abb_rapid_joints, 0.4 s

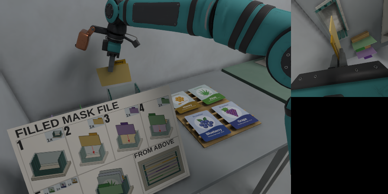R joints -38 17 74 13 77 -54, 671 542 224, 1 29 -96, -100 0 -1, 3. Camera -14 463 527, 82 -8 -56, -13 -99 -5
MoveAbsJ [-38.1,17.3,74.5,13.5,77.2,-53.9], vmax, fine, tool0;
g_MoveTo 2.5;

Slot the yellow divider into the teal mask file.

MoveAbsJ [-35.0,19.0,71.9,14.9,82.5,-67.9], vmax, fine, tool0;
g_MoveTo 0.0;
